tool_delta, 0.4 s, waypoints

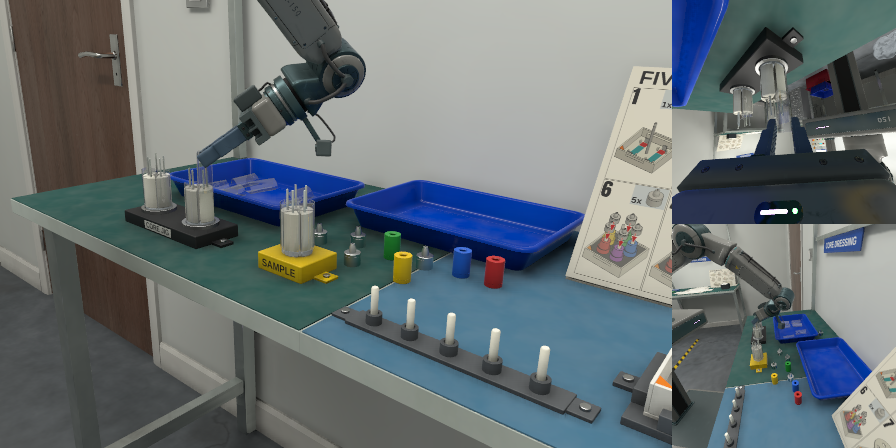R -181 176 834, -82 57 -12, 12 -3 -99, 21. Base. Camera 304, 1 31 95, 100 -2 0

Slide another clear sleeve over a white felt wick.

R502499501490500494515 B500500500
